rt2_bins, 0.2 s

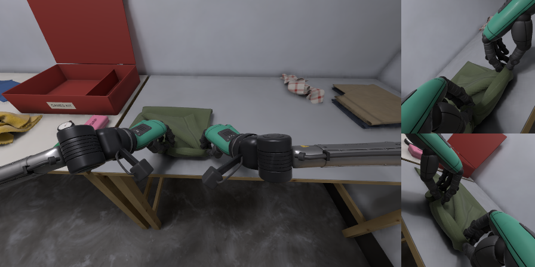R 500 -26 32, 26 16 -95, 83 46 31, 0, tips 15 48 120, 24 60 126, 5 59 126, -13 51 122, -28 53 109. L 512 101 37, 27 -15 -95, -83 47 -31, 0, tips 15 -50 119, 23 -59 126, 4 -58 126, -13 -51 122, -27 -52 110. Base. Head 0 27. Camera 227 0 382, 71 0 -71, 0 -100 0

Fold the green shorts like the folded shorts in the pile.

0 127 128 127 128 128 128 255 128 128 128 128 128 128 128 128 128 128 128 128 128 128 128 127 128 126 128 126 128 255 128 128 128 128 128 128 128 128 128 128 128 128 128 128 128 128 128 128 128 128
